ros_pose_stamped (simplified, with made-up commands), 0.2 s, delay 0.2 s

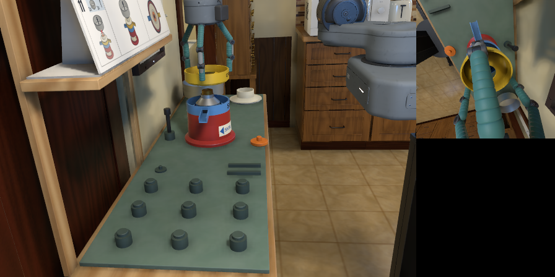R 521 -104 203, 1 0 -100, 88 47 1, 122. Camera 374 932 434, 14 -92 -38, -99 -12 -6
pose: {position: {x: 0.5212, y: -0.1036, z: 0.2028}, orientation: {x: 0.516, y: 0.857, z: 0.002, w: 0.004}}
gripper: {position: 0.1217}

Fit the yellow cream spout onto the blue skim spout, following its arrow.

pose: {position: {x: 0.5218, y: -0.1012, z: 0.1868}, orientation: {x: 0.503, y: 0.864, z: 0.002, w: 0.004}}
gripper: {position: 0.1160}
